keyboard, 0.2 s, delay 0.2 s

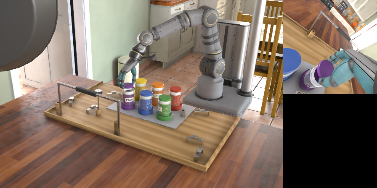R -51 573 1338, 0 100 0, -77 0 -63, 47, tips 13 12 105, 21 72 105, 5 71 105. Base. Camera 705, 1 42 91, 100 -2 0

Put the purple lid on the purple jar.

> x15
